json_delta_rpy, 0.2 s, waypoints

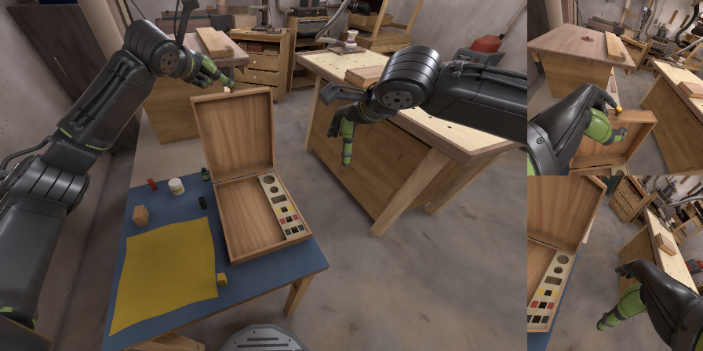R 500 -199 277, 0 -1 -100, 100 1 0, 96, tips 15 -12 123, 21 106 124, 4 106 125, -13 107 122, -28 104 102. L 668 90 380, 39 -68 -63, -87 -49 -1, 28, tips 15 -17 124, 15 -77 125, 6 -43 74, -10 -40 66, -22 -39 59. Base. Camera 105 -2 575, 70 -1 -71, -2 -100 0

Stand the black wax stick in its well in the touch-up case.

{"right": {"position": {"x": 0.0, "y": 0.1, "z": 0.0}}, "left": {"position": {"x": -47.6, "y": 0.7, "z": -20.8}, "rotation": {"roll": 10.8, "pitch": 4.6, "yaw": -3.7}, "grip": 0.23, "thumb": {"thumb_x": 0.0, "thumb_y": -2.9, "thumb_z": -0.1}, "index": {"index_x": 0.0, "index_y": 5.1, "index_z": 0.0}, "middle": {"middle_x": 0.0, "middle_y": 0.0, "middle_z": 0.8}, "ring": {"ring_x": 0.0, "ring_y": -0.5, "ring_z": 0.4}, "little": {"little_x": 0.2, "little_y": 0.0, "little_z": 0.0}}}
